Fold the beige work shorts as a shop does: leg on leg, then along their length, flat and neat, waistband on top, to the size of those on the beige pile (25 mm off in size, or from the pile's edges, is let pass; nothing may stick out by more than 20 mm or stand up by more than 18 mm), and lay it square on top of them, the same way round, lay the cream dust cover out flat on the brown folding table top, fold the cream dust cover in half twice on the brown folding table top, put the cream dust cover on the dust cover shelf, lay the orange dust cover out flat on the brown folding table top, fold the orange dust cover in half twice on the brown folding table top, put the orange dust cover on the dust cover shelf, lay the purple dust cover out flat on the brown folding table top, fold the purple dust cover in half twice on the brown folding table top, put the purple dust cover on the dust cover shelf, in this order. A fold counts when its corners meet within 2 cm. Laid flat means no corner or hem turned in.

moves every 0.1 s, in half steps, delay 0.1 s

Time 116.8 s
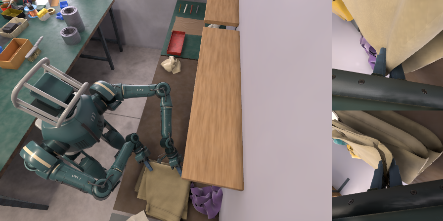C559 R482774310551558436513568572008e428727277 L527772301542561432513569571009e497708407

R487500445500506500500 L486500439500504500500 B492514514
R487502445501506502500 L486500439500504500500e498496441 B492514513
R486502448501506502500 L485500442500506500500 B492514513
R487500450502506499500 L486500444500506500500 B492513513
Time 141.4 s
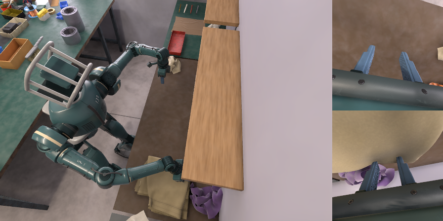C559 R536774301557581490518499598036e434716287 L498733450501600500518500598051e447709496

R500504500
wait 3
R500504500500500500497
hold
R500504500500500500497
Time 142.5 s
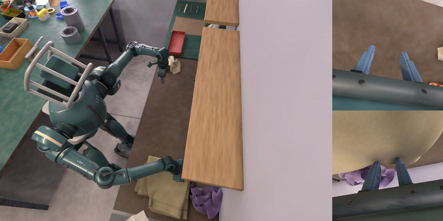C559 R536774301558581490518499598028e434716287 L498733450501600500518500598051e447709496

R501506502501500502497
R501506502500500500497
R501504502500500500497
R500504500500500500497
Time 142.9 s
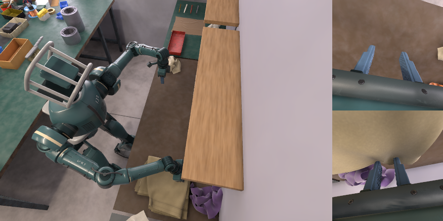C559 R536775301558581490519499598024e434716287 L498733450501600500518500598051e447709496

R500504500501500502497
R500506500501500502497
R499506503500500500497
R499504503500500500497
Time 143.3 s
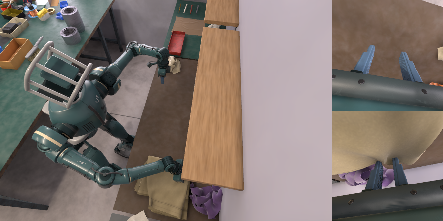C559 R536775301558581490519499598019e434716287 L498733450501600500518500598051e447709496

R501504502500500500497
R501506502501500502497
R498506501501500502497
R498504501
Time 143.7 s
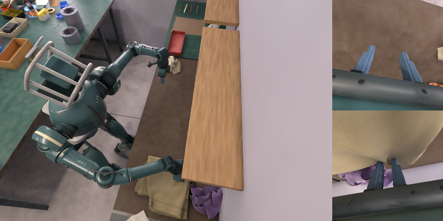C559 R536775301558581490519499598015e434716287 L498733450501600500518500598051e447709496

R501504502500498500497
R501506502
R499506503501500502497
hold
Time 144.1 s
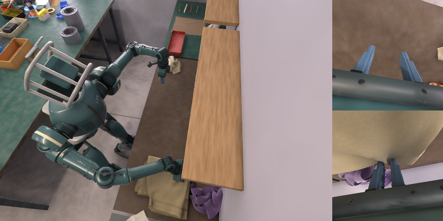C559 R536775301558581490519499598011e434716287 L498733450501600500518500598051e447709496

R499504503500500500497
hold
R499504503501500502497
hold
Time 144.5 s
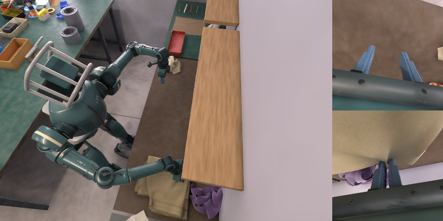C559 R536775301558581490519499598002e434716287 L498733449501600500518500598051e447709496

R500506504
hold
R500504504
hold
R501506506
hold
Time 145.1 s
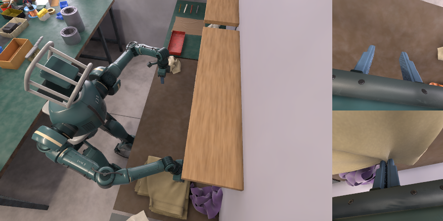C559 R536775301557581490519499598002e434716288 L498733450501600500518500598051e447709496

R500504507
R500504507
R500506507500498500500
hold
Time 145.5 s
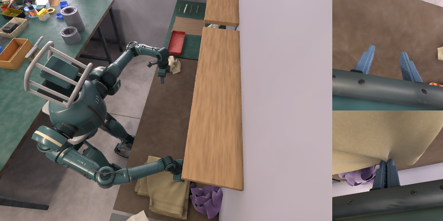C559 R536775301558581490519499598002e434716288 L498733449501600500518500598051e447709496

R501504509
hold
R501506509
hold
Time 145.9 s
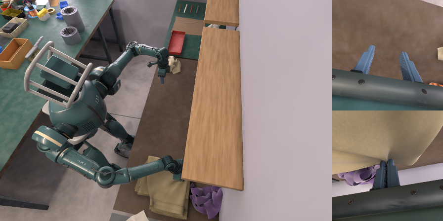C559 R536775302558581489519500598002e434716288 L498733449501600500518500598051e447709496

hold
R501504509
hold
R501506509
hold
R501504509
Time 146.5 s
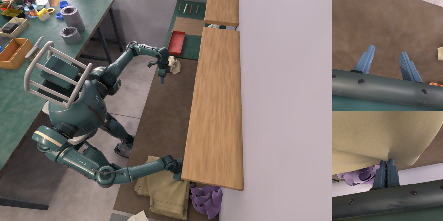C559 R537775302558581489519500598002e434716288 L498733449501600500518500598051e447709496

hold
R501506509
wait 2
R501504509
hold
